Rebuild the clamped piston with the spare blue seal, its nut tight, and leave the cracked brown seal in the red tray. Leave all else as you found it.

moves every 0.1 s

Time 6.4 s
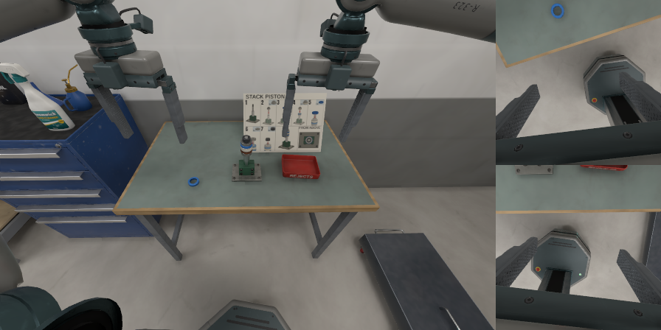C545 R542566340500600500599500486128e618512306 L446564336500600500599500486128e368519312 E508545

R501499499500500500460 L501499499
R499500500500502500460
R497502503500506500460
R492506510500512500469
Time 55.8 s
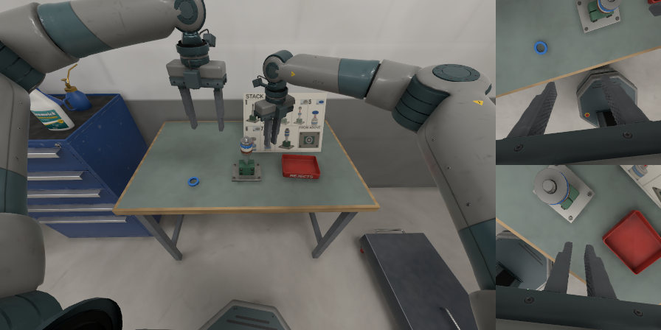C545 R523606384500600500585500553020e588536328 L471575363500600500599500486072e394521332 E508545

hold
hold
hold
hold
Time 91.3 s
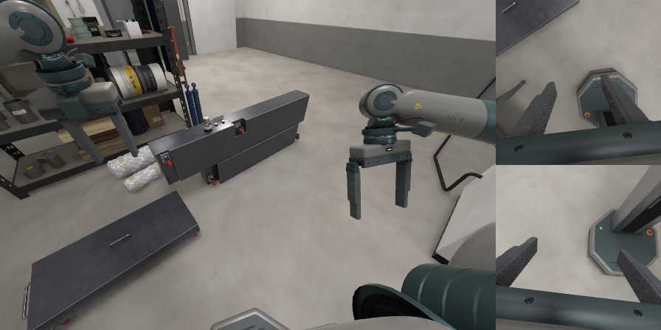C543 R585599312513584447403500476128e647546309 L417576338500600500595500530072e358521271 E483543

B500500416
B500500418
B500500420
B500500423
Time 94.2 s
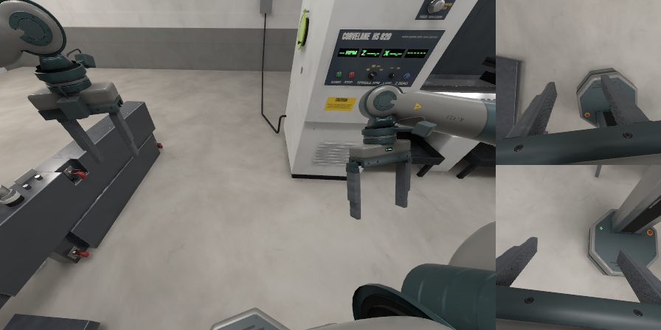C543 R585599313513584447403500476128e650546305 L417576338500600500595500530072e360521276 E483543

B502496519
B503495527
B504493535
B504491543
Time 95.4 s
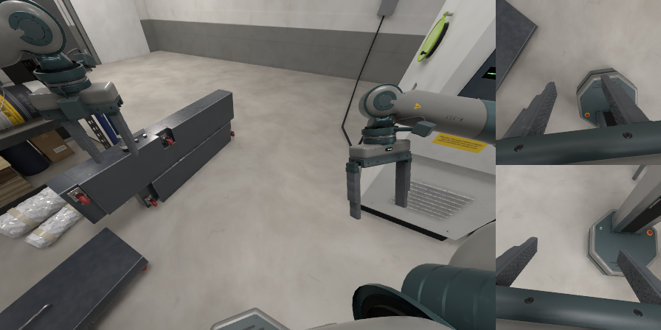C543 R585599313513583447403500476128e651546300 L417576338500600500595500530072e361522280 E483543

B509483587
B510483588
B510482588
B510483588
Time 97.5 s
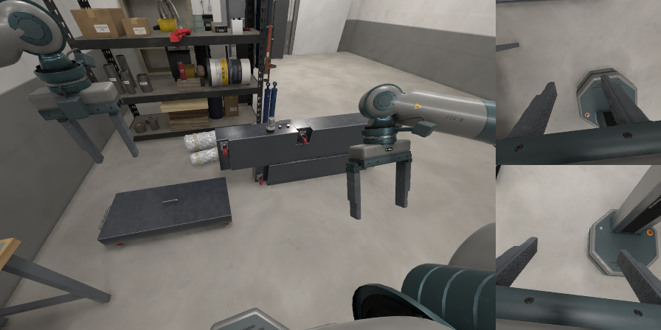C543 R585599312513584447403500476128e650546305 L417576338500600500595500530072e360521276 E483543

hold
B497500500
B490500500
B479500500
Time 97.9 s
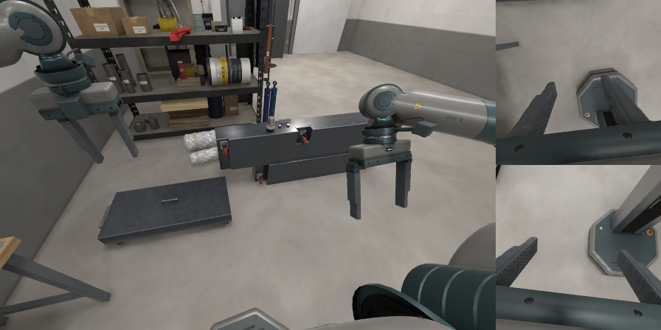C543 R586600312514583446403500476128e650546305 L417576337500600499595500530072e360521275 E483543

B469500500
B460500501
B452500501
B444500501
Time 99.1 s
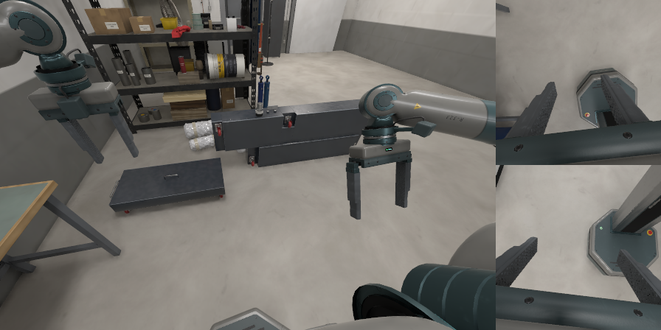C543 R585599313513584447403500476128e648546309 L417575338500600500595500530072e359522280 E483543

B439500501
B445500500
B452500500
B460500500
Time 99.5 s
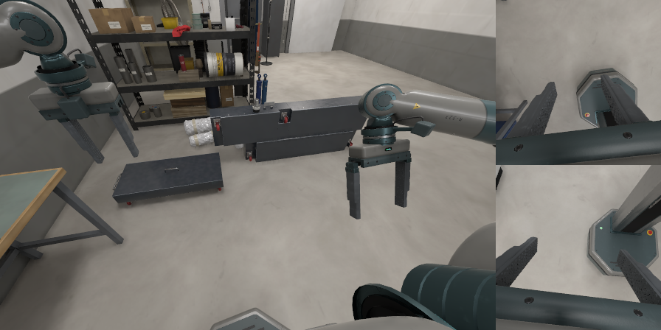C543 R585599313513584447403500476128e649546308 L417576338500600500595500530072e359522279 E483543

B470500501
B480500500
B490500500
hold
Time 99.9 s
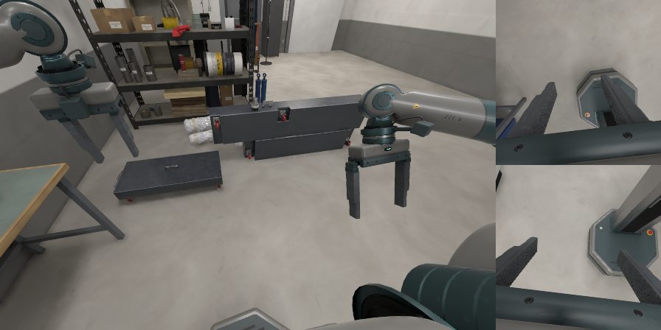C543 R585599313513584447403500476128e649546307 L417576338500600500595500530072e360522277 E483543

hold
hold
hold
hold
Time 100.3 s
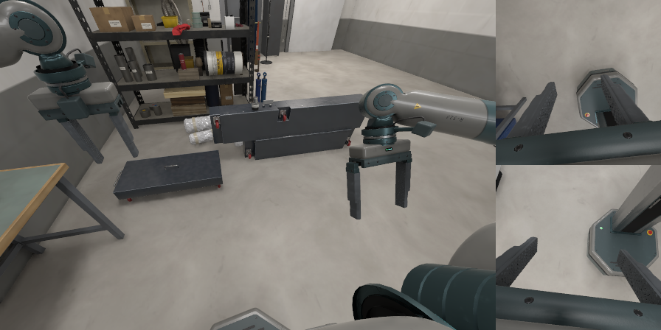C543 R585599312513584447403500476128e650546305 L417576338500600500595500530072e360521276 E483543

hold
hold
hold
hold
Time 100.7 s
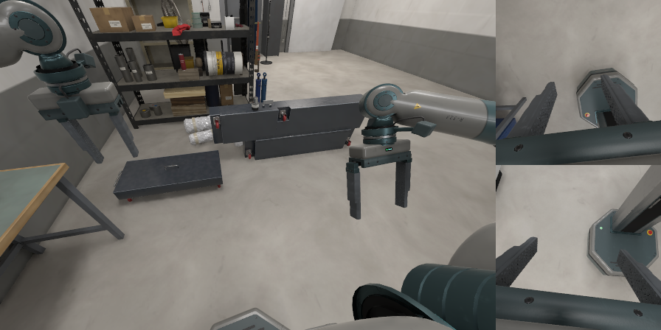C543 R585599313513584447403500476128e650546305 L417576338500600500595500530072e360521276 E483543

R500501498 L499501498
R500504498e499505501 L500504498e500506501
R500509498e499510502 L499509498e501511501
R499513499e499514502 L500513499e501516501
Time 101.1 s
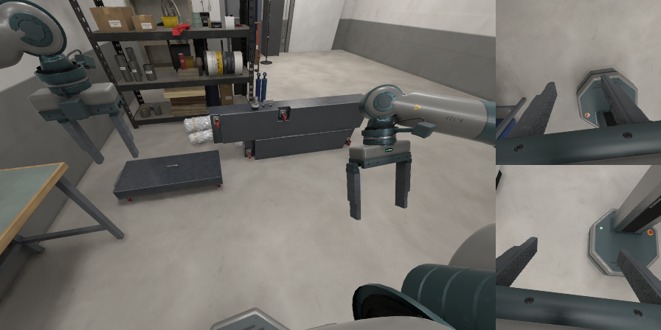C543 R586600312513584447403500476128e650545305 L417576338500600500595500530072e360521276 E483543

R499517499e499518502 L499517499e501519501
R499520499e499521502 L500521499e501522501
R499525499e499525502 L499525498e500526501
R500528499e499527502 L499529498e500529501
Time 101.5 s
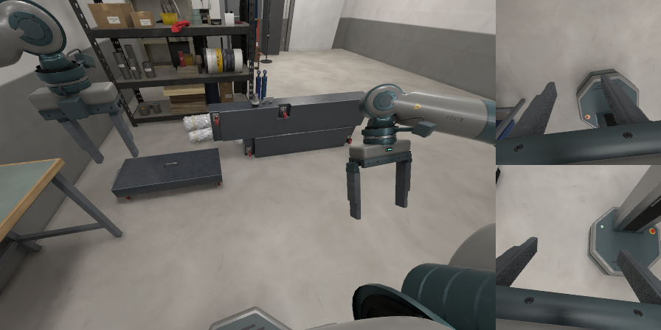C543 R585600313513584447403500476128e650545305 L417576338500600500595500530072e360520276 E483543

R500532499e499529502 L499532499e499532502
R500530499e499527502 L500530499e500530502
R499528499e499526502 L500528499e500529502
R499526499e499525502 L500526499e500527501
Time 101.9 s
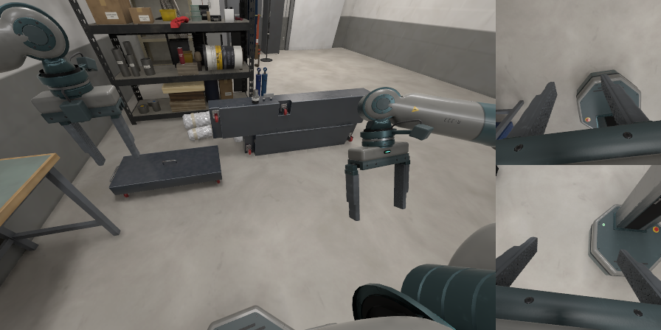C543 R586601313513583447403500476128e650545305 L417577338500600500595500530072e360521276 E483543

R499524498e499525502 L499524498e501526501
R499526498e499526501 L499526498e500527501
R499525499e499525501 L499525498e501526501
R500526499e499526501 L500526499e501528501
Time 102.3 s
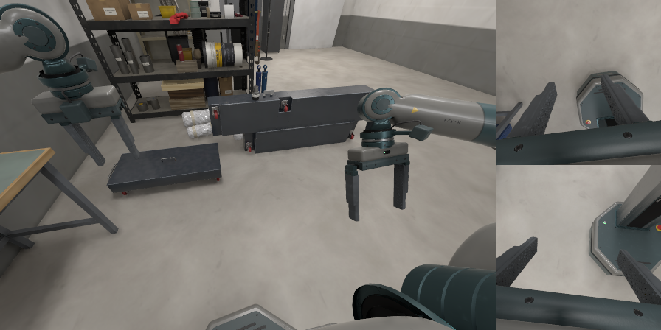C543 R585601313513584447403500476128e650545305 L417577338500600500595500530072e359521276 E483543

R500526499e499527501 L500527499e501529501
R500527499e499529501 L500528499e501530502
R499526499e499529502 L499527499e501529501
R499527499e499529502 L499527499e500529501
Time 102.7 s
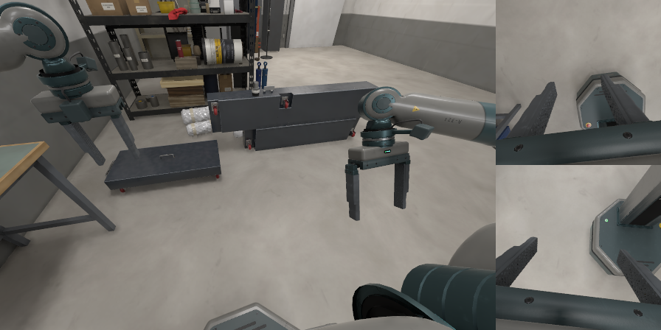C543 R585601313513584447403500476128e650545305 L417577338500600500595500530072e360521276 E483543

R499526499e499527502 L499526499e500528501
R500526499e499526501 L500526499e500527501
R500525499e499525501 L500525499e500527501
R500525499e499525501 L500525498e501527501
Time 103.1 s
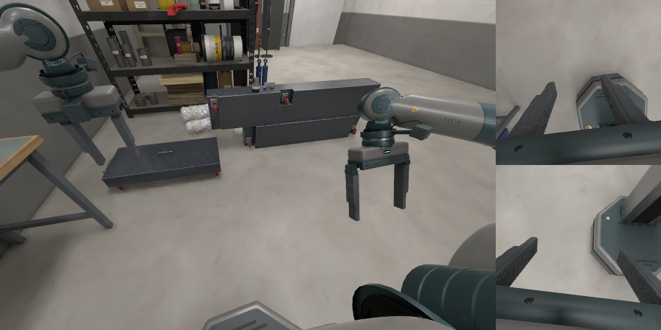C543 R586601313513584447403500476128e650545305 L417577338500600500595500530072e360521276 E483543

R499527499e499527501 L499527498e500529501
R499527499e499527502 L499527499e500529501
R499526499e499527502 L499527499e500528501
R500525499e499525501 L500525499e501526501
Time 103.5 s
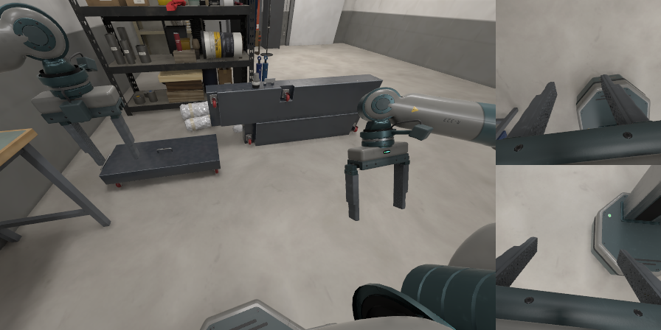C543 R585601313513584447403500476128e650545306 L417577338500600500595500530072e359522276 E483543

R500526499e499527501 L500526499e501528501
R500527498e499528501 L500528499e501529501
R499528499e499529501 L499529499e500531501
R499528499e499529501 L499529499e500530501
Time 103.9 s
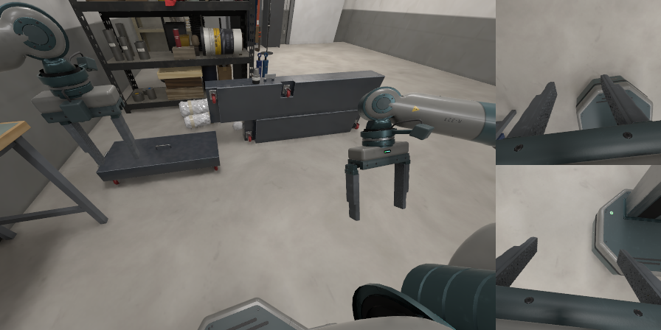C543 R585601313513584447403500476128e650545305 L417577338500600500595500530072e360521276 E483543

R499527499e499528502 L499526499e500529501
R500526499e499527501 L500526499e500528501
R500526499e499526501 L500526499e500527501
R500524499e499525501 L500525499e501526501
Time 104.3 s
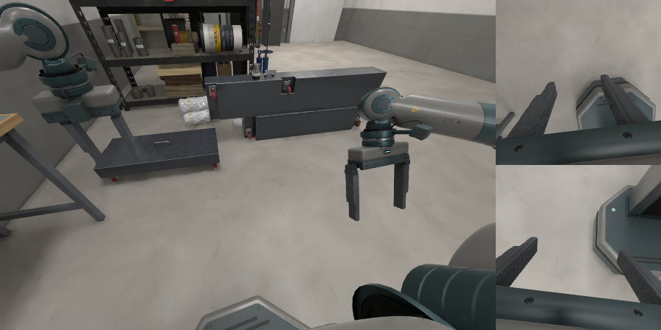C543 R585601313513584447403500476128e650545306 L417577338500600500595500530072e359521276 E483543

R499525499e499526501 L499526499e501527501
R499527499e499528501 L499527499e500529501
R500527499e499528501 L499527499e500529501
R500527499e499527501 L500527499e500529501
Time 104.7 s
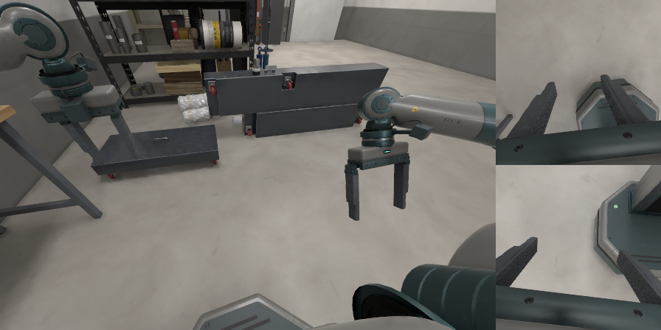C543 R585601313513583447403500476128e650545306 L417577338500600500595500530072e360521276 E483543

R500526499e499527501 L500526499e501528501
R499527499e499528501 L500527499e501529501
R499527499e499529502 L500527499e501529501
R500525499e499528501 L500526499e501529501
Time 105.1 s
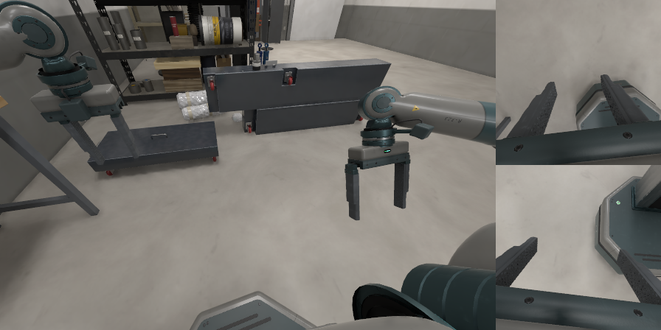C543 R585601313513584447403500476128e650545306 L417577338500600500595500530072e360521276 E483543

R500522499e499527501 L499522499e501526501
R500517499e499522501 L499518499e501522501
R500513499e499516501 L499513499e501516501
R500509499e499510501 L500509499e500512501
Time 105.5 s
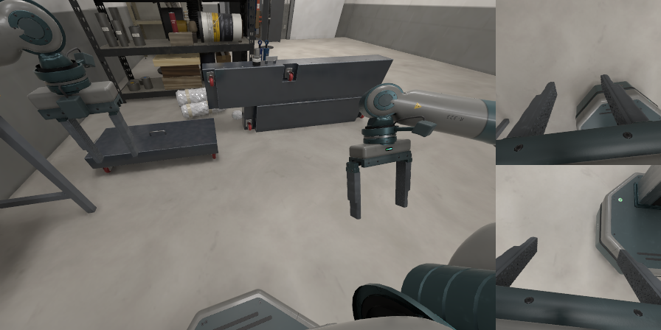C543 R585599313513584447403500476128e650545306 L417575338500600500595500530072e360521276 E483543

L500505499e500507501
hold
hold
hold
R499500500
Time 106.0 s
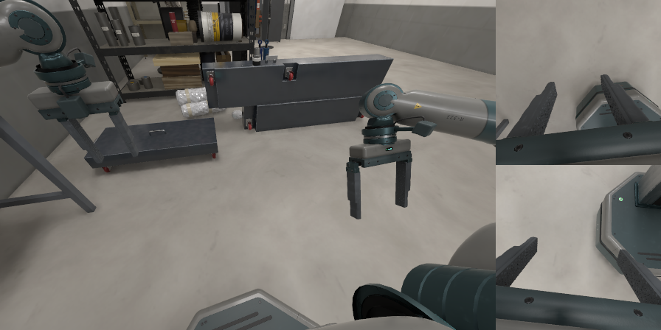C543 R585599313513584447403500476128e650546306 L417575338500600500595500530072e360522276 E483543

R499502500 L500502499
R499505500e499505502 L500505499e500506501
R500510499e499511501 L500511499e500512500
R500516499e500518501 L499516499e500518500
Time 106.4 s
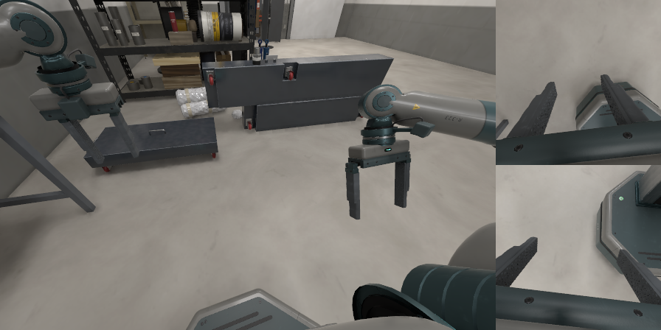C543 R585600313513583447403500476128e649545306 L417576338500600500595500530072e360521276 E483543

R500521499e500522501 L499522499e500523500
R500526499e499525501 L499526499e500527501
R500532499e499528501 L500532499e499531501
R500532499e499528501 L500532499e500531501
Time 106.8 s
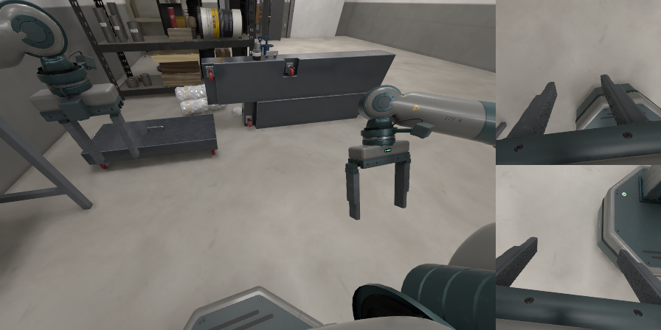C543 R585601313513583447403500476128e650545306 L417577338500600500595500530072e360521276 E483543

R500531499e499529501 L500531499e500531501
R499528500e499529501 L500528499e500529501
R499525500e499527501 L499526499e500528501
R499525499e499526501 L499525499e500527501
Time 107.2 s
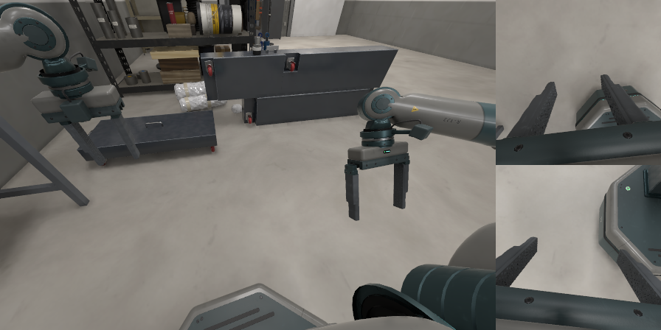C543 R585601313513584447403500476128e649545306 L417577338500600500595500530072e360521276 E483543

R500524499e499525501 L499525499e500526501
R500524499e499525501 L500524499e500525501
R500522499e499523501 L500522500e501524501
R500524499e499525501 L500524500e501526501
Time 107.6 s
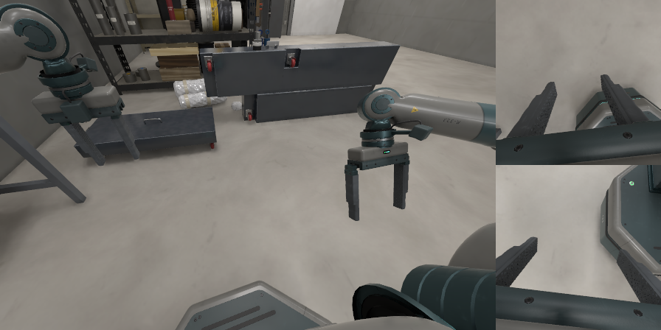C543 R585601313513583447403500476128e650545306 L417577338500600500595500530072e359522276 E483543

R499526499e499526501 L500526500e501528501
R500528500e499529501 L500528499e500530501
R500526500e499528501 L500527499e500528501
R500525500e499526501 L500525499e500527500
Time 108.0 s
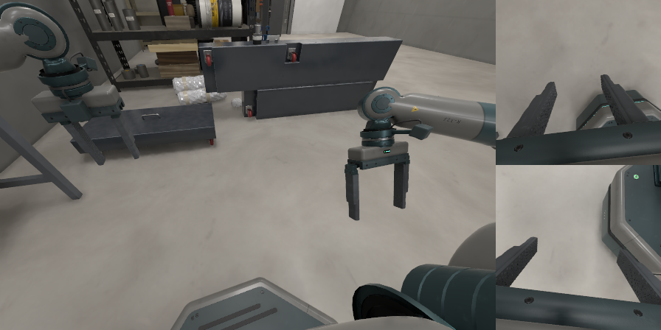C543 R585601313513583447403500476128e650545306 L417577338500600500595500530072e360521277 E483543

R500526499e499526501 L499527499e500528500
R499527499e499528501 L499527499e500529500
R499528499e499529501 L499529499e500530501
R500527500e499528501 L500527499e500528501
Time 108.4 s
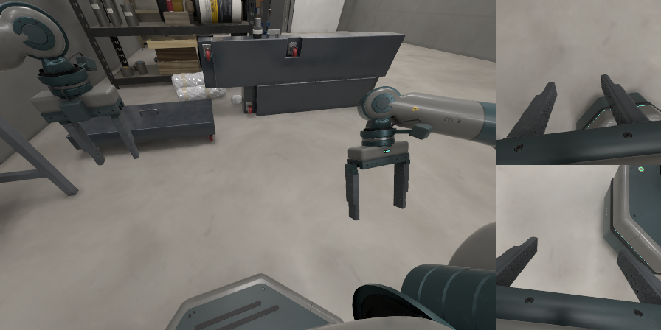C543 R585601313513583447403500476128e649545306 L417577338500600500595500530072e360521276 E483543

R500525500e500526501 L500525500e500527501
R500524500e500525501 L500524500e500526501
R500523499e500524501 L500524500e500525501
R500522499e500523501 L500522499e501523501
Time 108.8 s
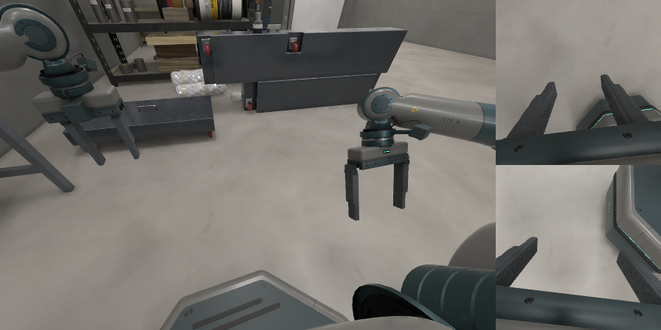C543 R585601313513584447403500476128e649546306 L417578338500600500595500530072e359522277 E483543

R500522499e500523501 L500522499e501524500
R499521499e499524501 L500521499e501525500
R499519500e499524501 L500519499e501524500
R500514500e499519501 L500514500e501518500
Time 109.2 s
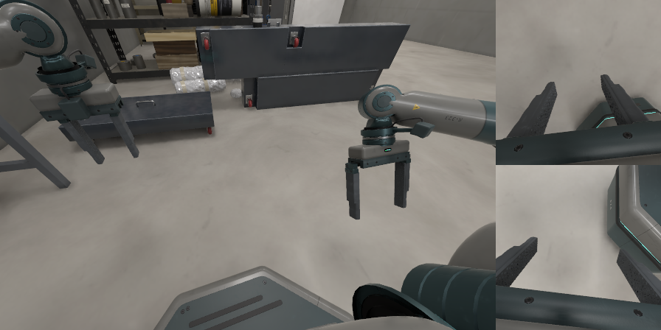C543 R585600313513584447403500476128e649545306 L417576338500600500595500530072e360521277 E483543

R500508500 L500508500e501511501
hold
hold
hold
R500500499
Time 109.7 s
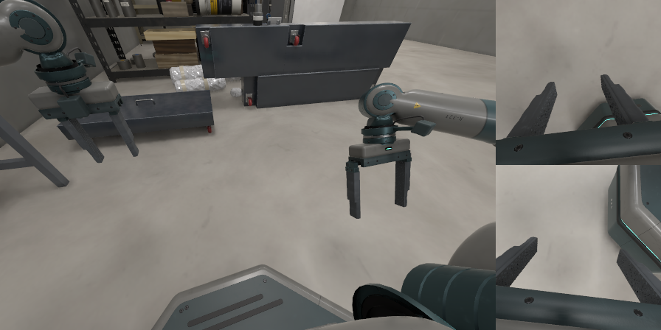C543 R585599313513584447403500476128e649546306 L417575338500600500595500530072e360521277 E483543

L499500499
hold
L499502500501500500540
L497509503504500501540
L494520508508500502540
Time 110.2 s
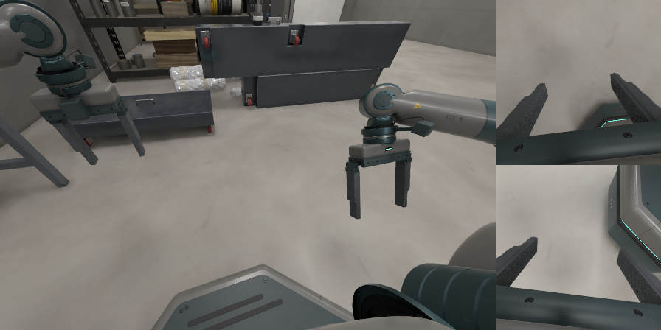C543 R585599313513584447403500476128e649546306 L416577339500600502595500530111e360522276 E483543

L490534514514500504526
L487544519518500506500
L485550521521501506500
L485551523522501506500
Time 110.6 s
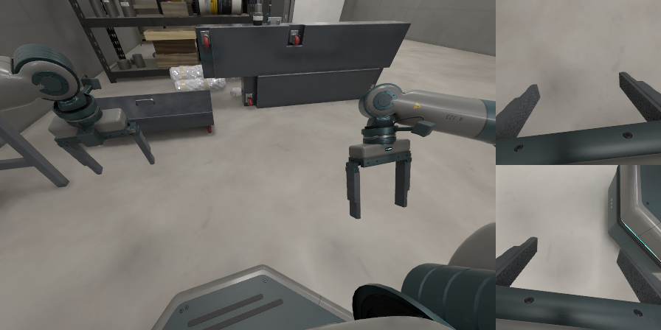C543 R585599313513584447403500476128e649546306 L412591345493597521596500529128e355529274 E483543

L484552523522501506500e485532488
L485552523522501506500
L485551522522500506500
L485551522522501506500
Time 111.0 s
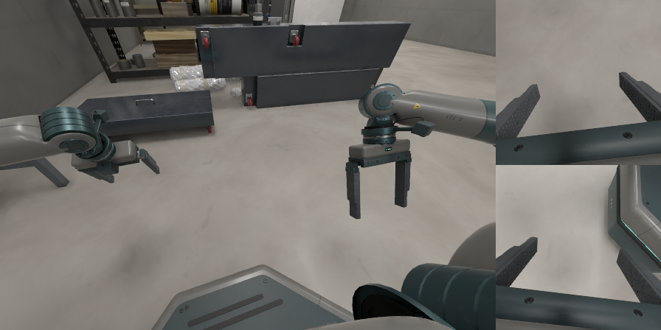C543 R585599313513584447403500476128e649546306 L407609353487589545596500529128e351540270 E483543

L485550522523500507500
L485550522523501507500
L485549522523500507500e496551493
L485549521522501506500e498551492
